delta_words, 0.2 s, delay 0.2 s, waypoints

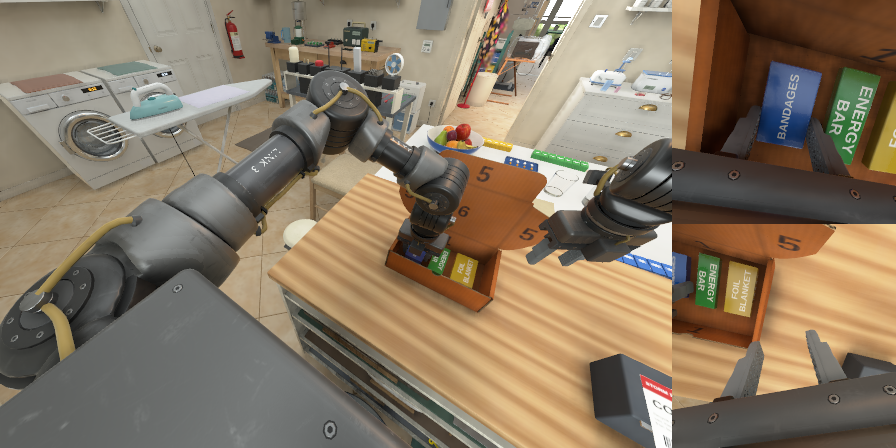R 410 355 250, 9 98 16, 99 -7 -11, 47. L 232 527 392, 14 97 22, 84 0 -54, 49. Base. Head 34 46. Camera 547, 0 72 69, 100 0 0

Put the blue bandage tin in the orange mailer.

R right 0 L down 2 tipaway 0 open 12 B500500500
